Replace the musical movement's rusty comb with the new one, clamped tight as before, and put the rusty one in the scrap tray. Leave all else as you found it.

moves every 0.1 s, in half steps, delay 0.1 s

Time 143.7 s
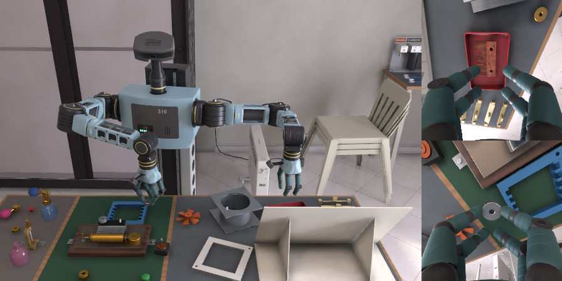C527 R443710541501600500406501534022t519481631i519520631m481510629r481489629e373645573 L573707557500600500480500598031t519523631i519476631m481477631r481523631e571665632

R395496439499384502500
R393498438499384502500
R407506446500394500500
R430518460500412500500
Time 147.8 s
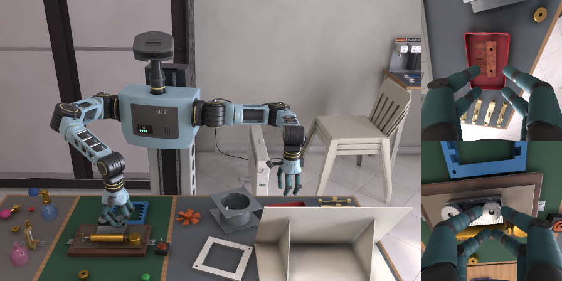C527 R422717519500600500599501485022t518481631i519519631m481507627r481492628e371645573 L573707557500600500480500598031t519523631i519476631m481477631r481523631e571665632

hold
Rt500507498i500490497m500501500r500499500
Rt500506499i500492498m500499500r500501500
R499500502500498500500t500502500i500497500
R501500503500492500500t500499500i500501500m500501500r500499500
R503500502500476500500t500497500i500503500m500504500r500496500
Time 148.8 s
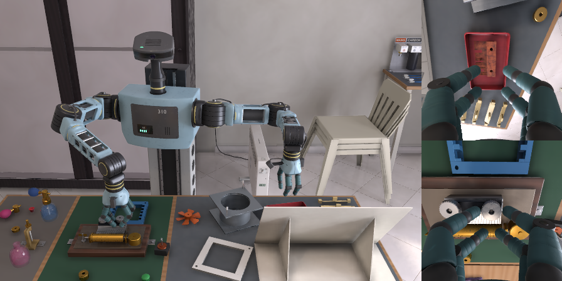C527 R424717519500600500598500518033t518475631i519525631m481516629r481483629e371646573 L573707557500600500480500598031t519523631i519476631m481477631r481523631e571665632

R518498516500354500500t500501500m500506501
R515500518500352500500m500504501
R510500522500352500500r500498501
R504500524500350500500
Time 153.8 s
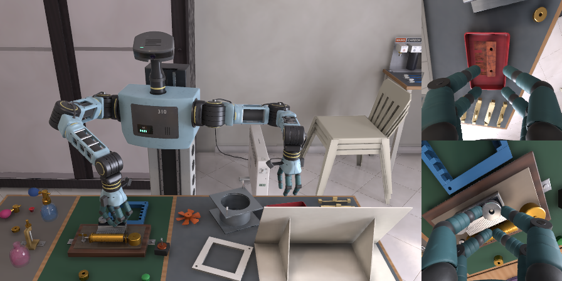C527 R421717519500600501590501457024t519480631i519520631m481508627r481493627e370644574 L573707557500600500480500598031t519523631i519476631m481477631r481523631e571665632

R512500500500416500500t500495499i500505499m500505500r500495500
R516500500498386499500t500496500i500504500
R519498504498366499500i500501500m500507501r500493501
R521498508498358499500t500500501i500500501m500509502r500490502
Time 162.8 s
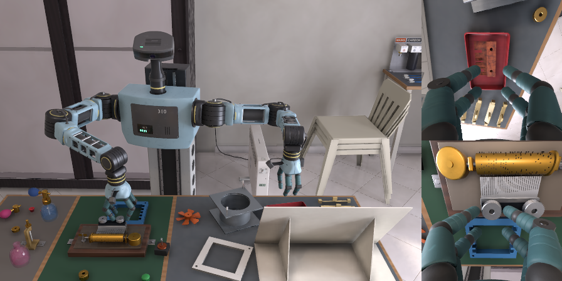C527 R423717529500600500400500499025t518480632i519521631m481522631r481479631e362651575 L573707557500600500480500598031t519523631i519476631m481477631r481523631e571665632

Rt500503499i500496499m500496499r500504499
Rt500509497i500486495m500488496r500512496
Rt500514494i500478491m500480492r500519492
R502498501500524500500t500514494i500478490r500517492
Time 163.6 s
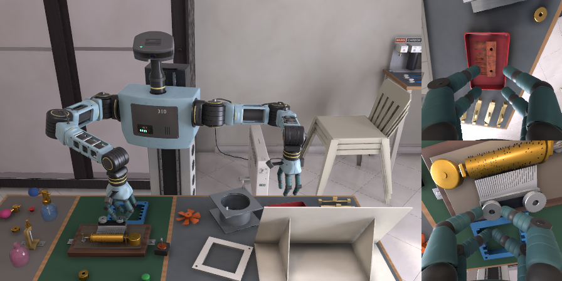C527 R425717528500600500408500539021t518482631i519519631m481507627r481494626e365650574 L573707557500600500480500598031t519523631i519476631m481477631r481523631e571665632

R513498487500636500500t500510497i500485495m500499500r500501500
R509498485500636500500t501508498i500487496m500501501r500499501
R507498481500636500500t501507498i500489496m500504501r500496501
R502498480499636502500t500505499i500492498m500505502r500495502
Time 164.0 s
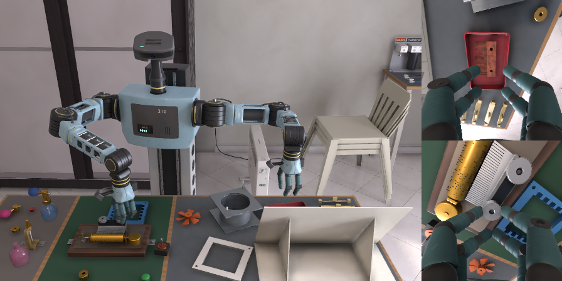C527 R428717525500600500464500593022t518481631i519519631m481508628r481493628e369649573 L573707557500600500480500598031t519523631i519476631m481477631r481523631e571665632

R498498480499636502500t500504499i500493498m500506502r500494502
R494498482499636502500i500493498m500505501
R490500482498636499500r500497501
R486500485498636499500m500501500e509486501
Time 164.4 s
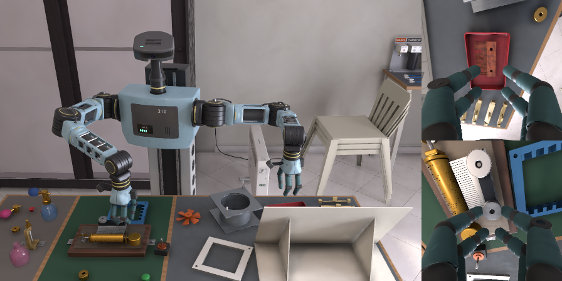C527 R427717522499600500543500590022t518481631i519520631m481514629r481487629e372649572 L573707557500600500480500598031t519523631i519476631m481477631r481523631e571665632

R481500489500636500500t500507498i500489497m500497499r500502499e506486501
R481498493500636500500t500508497i500486495m500494498r500505498
R480498495500636500500t500509497m500494498r500506498
R477498500500636500500
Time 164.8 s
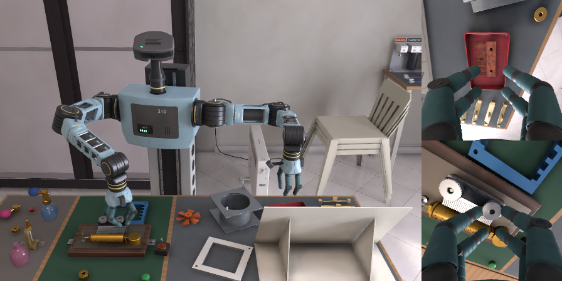C527 R425717519499600500595500531022t518481631i519519631m481511628r481489629e372646573 L573707557500600500480500598031t519523631i519476631m481477631r481523631e571665632

R476498504500636500500t500508498i500488496m500499500r500501500
R481498505500612500500t500507498i500489497m500501501r500499501
R488498504500570500500t500506498i500490497m500503501r500497501
Ri500492497m500504501r500496501
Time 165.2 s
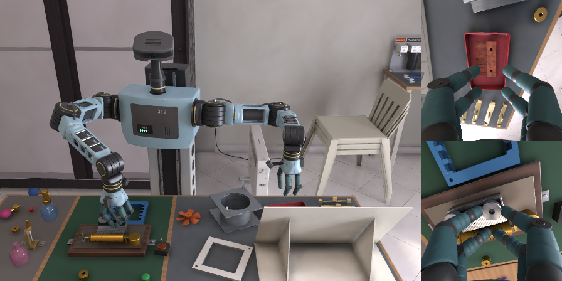C527 R421717519500600500591501459022t518481631i519519631m481509628r481491628e370644574 L573707557500600500480500598031t519523631i519476631m481477631r481523631e571665632

Rt500505499i500493498m500505501r500495501
Rm500504501
Rt500507498i500490497m500499500r500501500
R499498502500498500500t500504499i500495499m500498500
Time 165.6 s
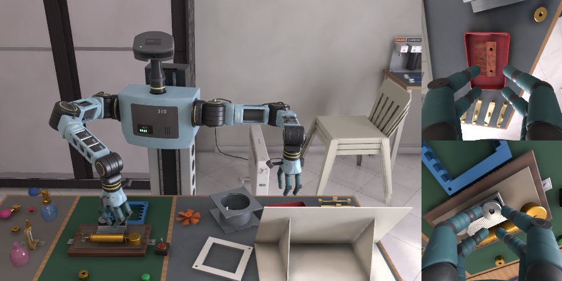C527 R421717520499600500588501453022t518481631i519519631m481514629r481487629e370644574 L573707557500600500480500598031t519523631i519476631m481477631r481523631e571665632

R499500502500496500500t500500499i500501500m500499500r500501500
R502500501500484500500t500498500i500502500m500502500r500498500
R504500500500466500500t500496500i500504500m500505500r500495500
R509498501500434500500t500495500i500505500m500508501r500491501
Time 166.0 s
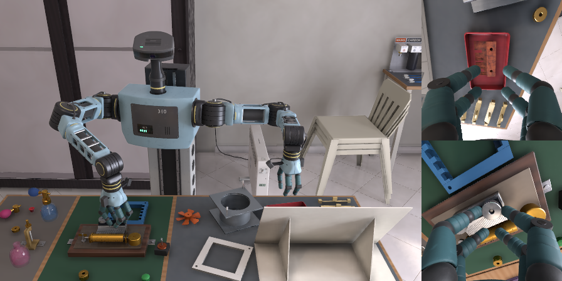C527 R421717519499600501592501460027t518478631i519522631m481514629r481487629e370644574 L573707557500600500480500598031t519523631i519476631m481477631r481523631e571665632

R514498499498400499500i500503500m500508502r500491502
R520500502498374499500t500499500m500507502r500492502
R520500505500360500500m500505501r500495501
R519500511500356500500
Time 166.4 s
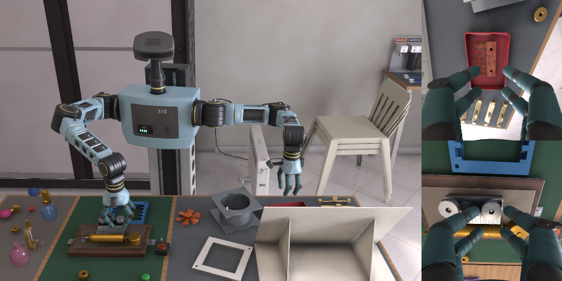C527 R424717519500600500597500526033t518475631i519524632m481522631r481478631e372647573 L573707557500600500480500598031t519523631i519476631m481477631r481523631e571665632

R517500515500356500500m500502500r500498500
R515498518500356500500
R510498522500354500500m500501500
R506498525500354500500
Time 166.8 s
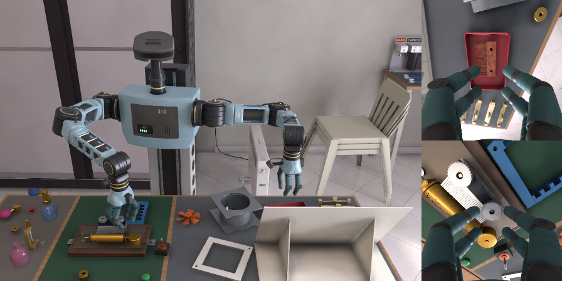C527 R428717522499600500533500594032t518476631i519524632m481524631r481476631e371649573 L573707557500600500480500598031t519523631i519476631m481477631r481523631e571665632

R501500526500356500500e486502503
R496498526498356499500e481500505
R493498524500356500500
R488498521500354500500
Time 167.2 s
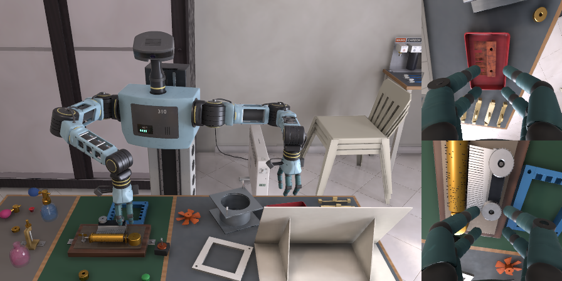C527 R427717526500600499460500592032t518476631i519524632m481524631r481476631e368649573 L573707557500600500480500598031t519523631i519476631m481477631r481523631e571665632

R482500517500356500500
R479500515500356500500
R477500512500356500500
R479500508500380500500
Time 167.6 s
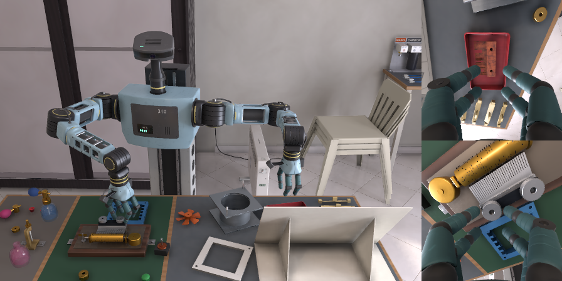C527 R424717528500600500404500529032t518476631i519524632m481524631r481476631e364651574 L573707557500600500480500598031t519523631i519476631m481477631r481523631e571665632

R488498504500426500500
R493498503
hold
hold
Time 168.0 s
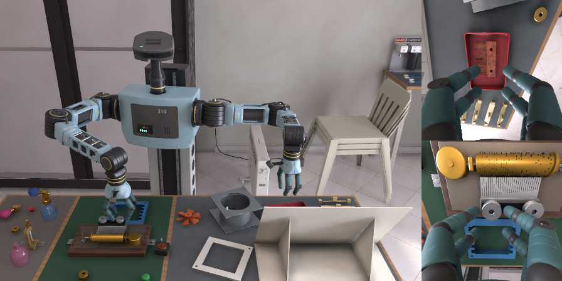C527 R423717529500600500400500497032t518476631i519524632m481524631r481476631e362651575 L573707557500600500480500598031t519523631i519476631m481477631r481523631e571665632

hold
Rt500506500i500494500m500495500r500505500
hold
Rt500506500i500494500m500495500r500505500
Rt500502499i500497499m500498499r500502499
Rt500508497i500488496m500491497r500510497
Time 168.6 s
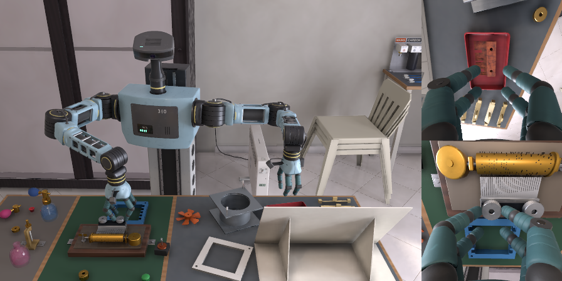C527 R423717529500600500400500497024t518480632i519520632m481520631r481480631e362651575 L573707557500600500480500598031t519523631i519476631m481477631r481523631e571665632

Rt500513495i500480492m500482493r500518493
Rt500516493i500476489m500479491r500521491
Rm500485493r500515493
R502498501500524500500t500516494m500492496r500508496
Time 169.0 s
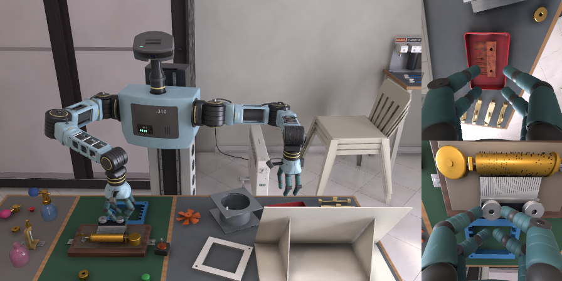C527 R423717529500600500400500497021t518482630i519519631m481506626r481494626e362652575 L573707557500600500480500598031t519523631i519476631m481477631r481523631e571665632

R509498501500566500500t500515495i500478491m500494498r500506498
R515498498500606500500t501514495i500479491e519490495
R518498494498628499500i500479492m500495498r500505498e526488492
R518498490498636499500t500513496i500481492m500496498r500504498e525488494
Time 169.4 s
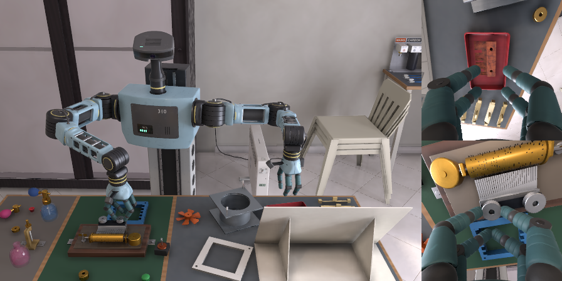C527 R425717528500600500411500546021t519481630i519519631m481506627r481494627e365650574 L573707557500600500480500598031t519523631i519476631m481477631r481523631e571665632

R514498485498638499500t500512496i500482493m500497499r500503499e525492494
R510498483500638500500i500483494m500498499r500502499e524494496
R506498483500636500500t500510497i500484494m500499500r500501500e525496494
R502498480500636500500i500485495m500499500r500500499e524492496
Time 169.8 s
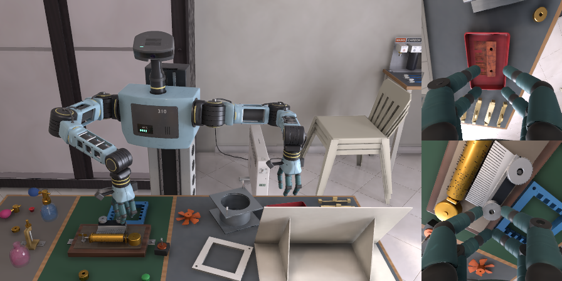C527 R428717525500600500463500593021t518482631i519519631m481507627r481494627e369649573 L573707557500600500480500598031t519523631i519476631m481477631r481523631e571665632

R498498480500636500500t500509498m500501500r500499500e518496497
R493498481498636499500i500486495m500501500e516494496
R490500482498636499500t500508498i500487496r500499501
R486500485500636500500t500507498i500488496m500503501r500497501
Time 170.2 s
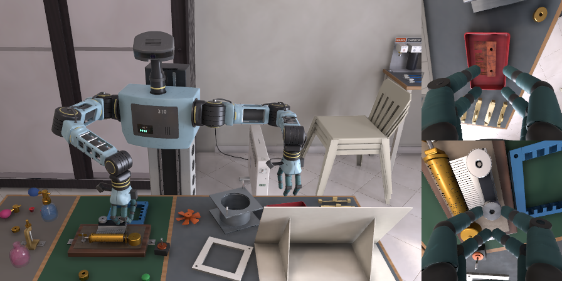C527 R427717522500600500542500591021t518482631i519519631m481508627r481492627e372648573 L573707557500600500480500598031t519523631i519476631m481477631r481523631e571665632

R482500487500636500500t500506498i500490497m500504502r500496502
R479500492500636500500t500505499i500492498m500505502r500495502
R477498495500636500500
R477498500500636500500t501504499m500503501
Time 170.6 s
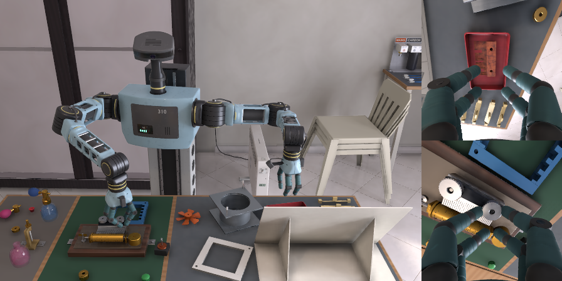C527 R425717519500600500595500532022t518481631i519520631m481512629r481488629e371647573 L573707557500600500480500598031t519523631i519476631m481477631r481523631e571665632

R476500504500638500500
R481500505500612500500i500492498r500498501
R488500504500570500500r500499500
hold
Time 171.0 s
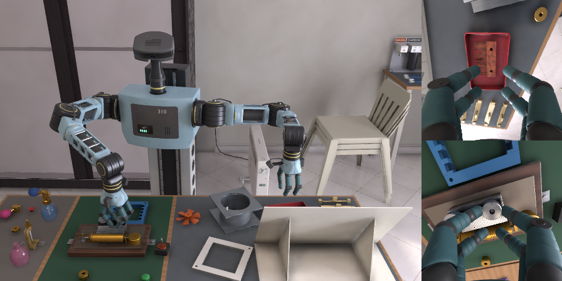C527 R421717519500600500591501460022t519481631i519520632m481514629r481486630e370645574 L573707557500600500480500598031t519523631i519476631m481477631r481523631e571665632

hold
Rt500506498i500491497m500499499r500501499
Rt500507498i500489496m500497499r500503499
Ri500488496
Rt500509497i500487495m500495498r500505498
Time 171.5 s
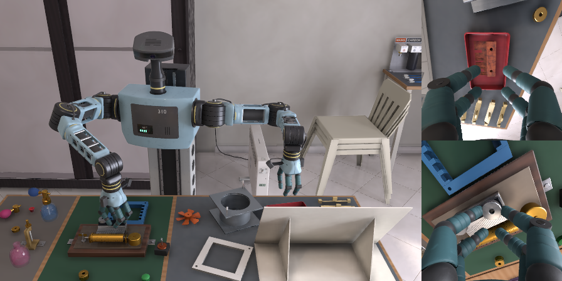C527 R421718519500600501588501453022t519481631i519519631m481511629r481488629e370645574 L573707557500600500480500598031t519523631i519476631m481477631r481523631e571665632

Rm500497499r500504499
Rt500508497i500488496r500502499
Rt500507498i501489497m500501501r500499501
Ri501490497m500502501r500497501
Ri501490497
R499500502t500506498i501490497
Rt500505499i501493498
Rt500502500i500498500r500501500
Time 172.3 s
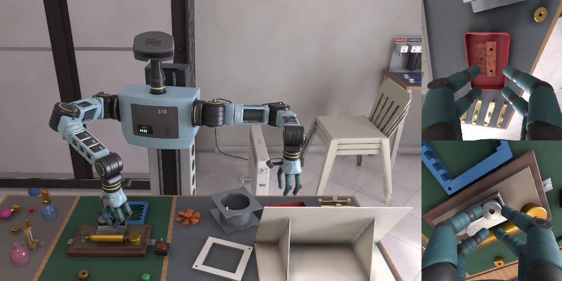C527 R421718519500600501588501453023t519480631i519520631m481511629r481489629e370645574 L573707557500600500480500598031t519523631i519476631m481477631r481523631e571665632

R501500503500498500500t500499500i500501500r500499500
R501500503500496500500t500497500i500503500m500503500r500497500
R501500503498492499500t500495499i500505499m500505500r500495500
R502500501498476499500t500495499i500505499m500510501r500491501
R504500500498454499500t500498500i500503500m500510502r500491502
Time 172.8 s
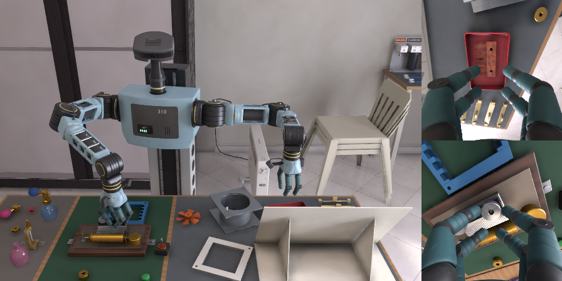C527 R421718519500600500591500458032t519476631i519524631m481515629r481484629e370645574 L573707557500600500480500598031t519523631i519476631m481477631r481523631e571665632

R512498500500418500500i500501500m500508502r500492502
R516498500500386500500
R520498502500364500500m500503501
R521500508500358500500
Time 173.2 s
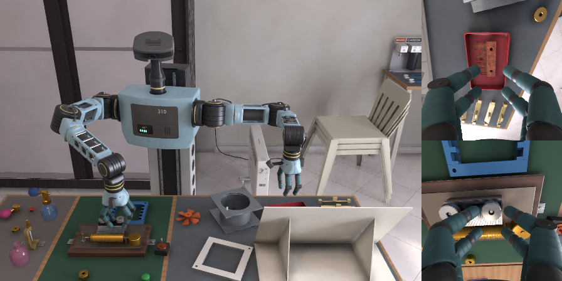C527 R424718519500600500599500516033t519476631i519525631m481523631r481477631e371647573 L573707557500600500480500598031t519523631i519476631m481477631r481523631e571665632

R518500513500356500500e508506498
R517500518498354499500
R513498522498354499500r500499500
R508498521498354499500
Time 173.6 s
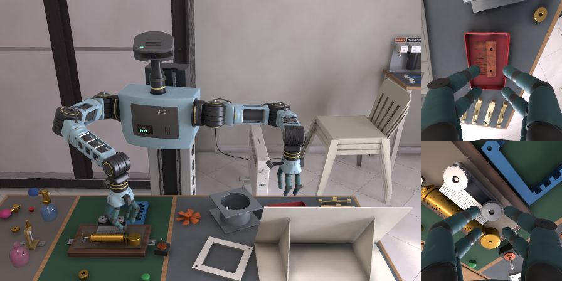C527 R427718522500600500542500591033t519476631i519525631m481524631r481476631e372648573 L573707557500600500480500598031t519523631i519476631m481477631r481523631e571665632

R503498523500356500500
R499500525500356500500
R493500524500356500500
R490498524498354499500
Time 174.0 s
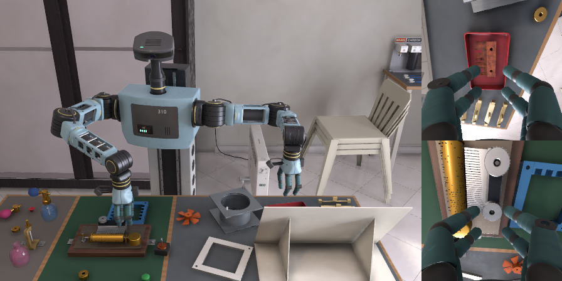C527 R428718525500600500469500595033t519476631i519525631m481524631r481476631e369650573 L573707557500600500480500598031t519523631i519476631m481477631r481523631e571665632

R483498520498354499500
R481498519500354500500
R478500513500356500500e480502506
R478500510500364500500
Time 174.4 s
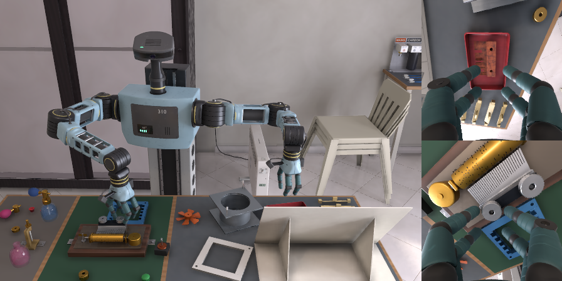C527 R425718528500600500407500538033t519476631i519525631m481524631r481476631e364651574 L573707557500600500480500598031t519523631i519476631m481477631r481523631e571665632

R482500506500402500500
hold
hold
R499498502
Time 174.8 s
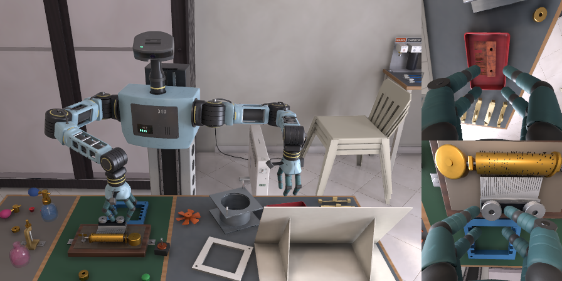C527 R423718529500600500400500496033t519476631i519525631m481524631r481476631e362651575 L573707557500600500480500598031t519523631i519476631m481477631r481523631e571665632

hold
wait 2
Rt500506500i500495500m500495500r500504500
hold
Rt500506500i500495500m500495500r500504500
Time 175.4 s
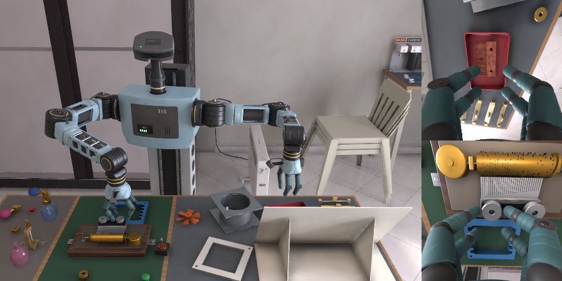C527 R423718529500600500400500496026t519480631i519522631m481521631r481478631e363651575 L573707557500600500480500598031t519523631i519476631m481477631r481523631e571665632

Rt500501500i500495500m500497500r500504500
Rt500504499i500495499m500495499r500504499
Rt500510496i500486495m500487495r500512496
Rt500516494i500478491m500479491r500520492
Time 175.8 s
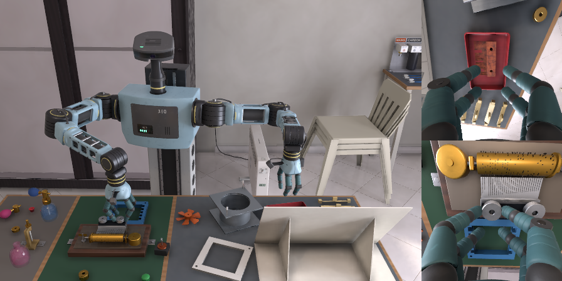C527 R423718529500600500400500496022t519481631i519520631m481515630r481484630e363651575 L573707557500600500480500598031t519523631i519476631m481477631r481523631e571665632

Rt500516493i500478490m500482491r500518492
R502498501500524500500t500516494i500478491m500489495r500511495
R509498501500566500500t500513495i500481493m500495498r500505498
R515498498500606500500t500512496i500483494m500497499r500503499
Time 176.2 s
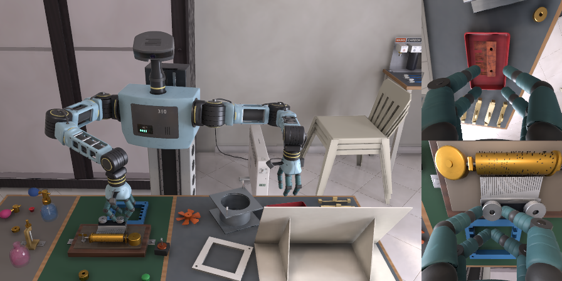C527 R424718528500600500400500509021t519482631i519519631m481505626r481493626e363651575 L573707557500600500480500598031t519523631i519476631m481477631r481523631e571665632

R518498494498630499500t500511497i500485495m500499500r500501500
R515498490498636499500t500510497i500486495r500501500
R513498487500638500500t500509498i500487496m500501501r500499501
R509500485500638500500t500507498i500489497m500503501r500497501
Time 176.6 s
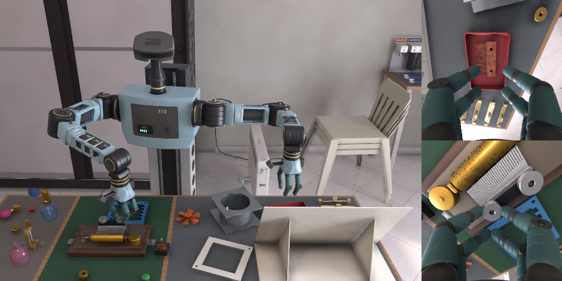C527 R427718527500600500436500577021t519482631i519520631m481506627r481492627e367650574 L573707557500600500480500598031t519523631i519476631m481477631r481523631e571665632

R506500483500638500500t500506498i500492497m500504501r500496501e527490493
R504500481500638500500t500505499i500493498m500505502r500495502
R500498481500636500500t500504499i500495499m500506502r500494502
R494498482500636500500t500505499i500493498m500503501r500497501
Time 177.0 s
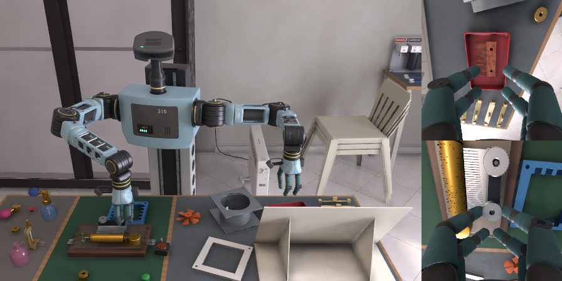C527 R428718523500600500512500599023t519481631i519520631m481511629r481487629e371649573 L573707557500600500480500598031t519523631i519476631m481477631r481523631e571665632

R490498482500636500500t500506498i500492498m500501500r500499500
R486500485500638500500i500491497m500498499r500502499
R484500488500638500500t500507498i500490497m500497499
R481500493500638500500t500508498i500489497m500496499r500504499
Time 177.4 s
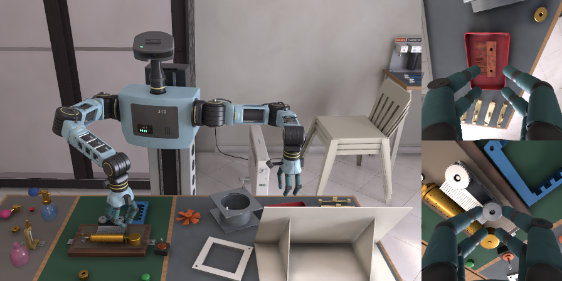C527 R426718519500600500586500551022t518481631i519520631m481510628r481487629e372648572 L573707557500600500480500598031t519523631i519476631m481477631r481523631e571665632

R479500497500638500500t501509497i500487496m500496499r500505499
R477498500500638500500i500488496r500503499
R476498504500638500500t501507498i499491497m500501500r500499500
R481498507500614500500t501506498i499493498m500503501r500496501e495482504
